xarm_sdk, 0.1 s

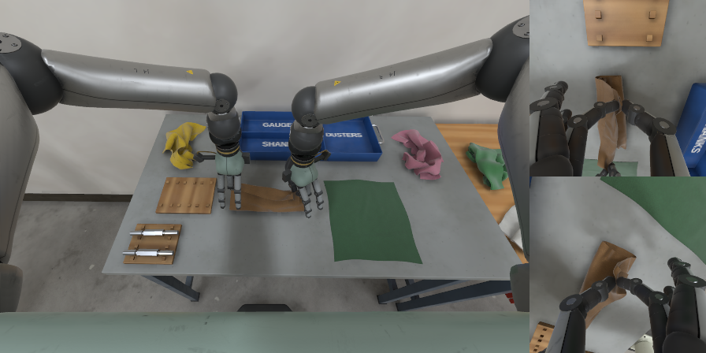R 491 -99 84, -3 -3 -100, -82 -57 4, 0, tips 0 -12 143, 23 78 145, 0 5 143, -23 78 145. L 516 92 94, -4 0 -100, 100 -8 -4, 0, tips 0 13 144, 23 -78 145, 0 -5 143, -23 -78 145. Base. Head 0 54. Camera 129 0 671, 58 0 -82, 0 -100 0
right.set_servo_cartesian([490.7, -99.0, 83.6, 177.7, -0.3, -55.0])
right.set_gripper_position(0)
right.move_thumb(0.0, -11.6, 143.4)
right.move_index(23.0, 77.8, 145.3)
right.move_middle(0.0, 5.5, 142.6)
right.move_ring(-23.0, 77.7, 144.8)
left.set_servo_cartesian([515.9, 92.5, 93.7, -177.7, 0.3, 85.4])
left.set_gripper_position(0)
left.move_thumb(0.0, 12.6, 143.9)
left.move_index(23.0, -77.6, 145.3)
left.move_middle(0.0, -4.8, 142.9)
left.move_ring(-23.0, -77.9, 145.2)
base.move(0.0, 0.0, 0.0)
head.move(0.0, 54.4)

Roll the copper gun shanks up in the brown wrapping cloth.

right.set_servo_cartesian([492.7, -99.0, 81.9, 177.7, -0.2, -55.5])
right.move_thumb(0.0, -0.9, 138.8)
right.move_index(23.0, 77.7, 145.4)
right.move_middle(0.0, -7.6, 136.5)
right.move_ring(-23.0, 77.6, 144.8)
left.set_servo_cartesian([517.9, 92.5, 92.0, -177.2, 0.4, 85.4])
left.move_thumb(0.0, 0.3, 138.4)
left.move_index(23.0, -77.2, 145.4)
left.move_middle(0.0, 8.9, 136.6)
left.move_ring(-23.0, -77.9, 145.3)
base.move(0.1, 0.0, 0.0)
head.move(-0.2, 54.4)
